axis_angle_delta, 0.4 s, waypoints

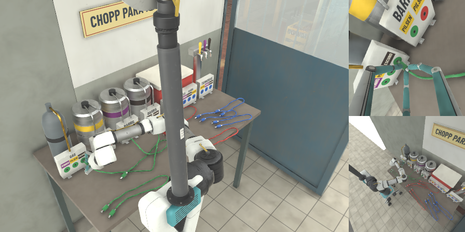R 661 -1 852, 70 0 -72, -72 0 -70, 15, tips 0 -20 198, 11 4 198, -9 3 198. Base. Camera -385 424 1973, 56 -56 -61, -70 -71 1

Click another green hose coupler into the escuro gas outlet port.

position: 1.0 0.1 -0.1; rotation: 0.63 -0.49 -0.60 0.1; gripper: 0.0; thumb: 0.0 0.1 0.0; index: -0.9 -0.1 -0.3; middle: 0.6 -0.3 -0.2
base: 0.0 0.0 0.0
